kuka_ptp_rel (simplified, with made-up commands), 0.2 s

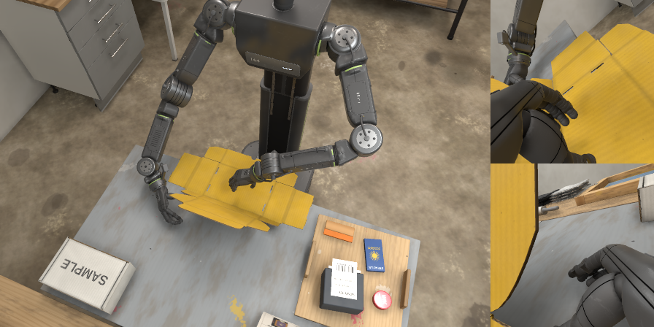R joints 39 22 -39 36 122 -48 -31, 611 -152 888, -9 86 -51, 99 11 1, 69, tips 13 -2 105, 17 78 107, 4 81 105, -10 81 102, -21 81 89. L joints 62 35 -92 98 75 -41 -22, 451 22 925, 3 2 -100, -15 99 2, 44, tips 13 -11 104, 18 -68 105, 3 -68 105, -11 -68 102, -23 -69 92. Torso joints 856. Base. Camera 1042 275 2109, -49 -20 -85, -37 93 -1

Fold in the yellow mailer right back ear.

R: PTP_REL {A1 0.00, A2 0.03, A3 -0.01, A4 0.05, A5 -0.01, A6 0.00, A7 0.05}
R: GRIP(69.0)
R: SET_little({little_x -1.0, little_y 0.9, little_z -0.9})
L: PTP_REL {A1 -1.61, A2 -2.23, A3 -1.97, A4 -5.36, A5 3.34, A6 2.74, A7 -5.80}
L: GRIP(44.3)
